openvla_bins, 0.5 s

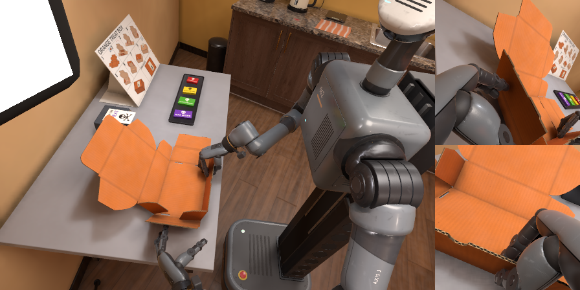R -43 109 954, -19 86 48, -98 -21 -2, 0, tips 16 29 122, 23 42 122, 6 45 122, -13 47 120. L -97 263 712, 31 -46 83, 95 20 -24, 96, tips 17 12 122, 29 -105 124, 6 -107 124, -18 -107 121. Base. Camera 804, 12 -68 -73

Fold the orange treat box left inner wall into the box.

128 128 128 128 128 128 0 128 128 128 128 128 128 128 128 128 128 128 128 106 119 135 128 127 129 255 128 128 128 128 127 127 128 128 128 128 128 128 128 128 128
